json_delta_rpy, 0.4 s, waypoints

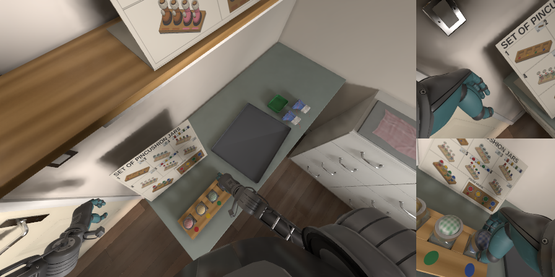R 225 -112 86, 0 1 -100, 95 30 0, 50, tips 14 13 124, 24 78 125, 6 78 126, -10 41 60. L 296 428 208, 0 2 -100, -96 -28 -1, 29, tips 15 -25 124, 24 -69 125, 6 -69 126, -10 -40 66. Base. Head -19 69. Camera 213 -19 870, 34 -12 -93, -33 -94 0

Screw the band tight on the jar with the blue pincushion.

{"right": {"position": {"x": -0.5, "y": 1.0, "z": -1.4}, "rotation": {"roll": -0.3, "pitch": 0.1, "yaw": -50.5}, "grip": 0.37, "thumb": {"thumb_x": 2.7, "thumb_y": 13.7, "thumb_z": -1.9}, "index": {"index_x": -0.9, "index_y": -6.0, "index_z": -0.9}, "middle": {"middle_x": 0.0, "middle_y": -7.0, "middle_z": -1.2}, "ring": {"ring_x": 0.0, "ring_y": 1.6, "ring_z": -3.1}}, "left": {"position": {"x": 0.3, "y": 0.5, "z": 0.4}, "grip": 0.31, "thumb": {"thumb_x": -0.1, "thumb_y": 0.3, "thumb_z": 0.0}, "index": {"index_x": -0.2, "index_y": -0.5, "index_z": 0.6}, "middle": {"middle_x": 0.0, "middle_y": -0.2, "middle_z": 0.1}, "ring": {"ring_x": 0.0, "ring_y": 0.0, "ring_z": 0.1}}, "base": {"forward": 0.1, "left": -0.1, "turn_left": 0.0}, "head": {"pan": 0.1, "tilt": 0.0}}
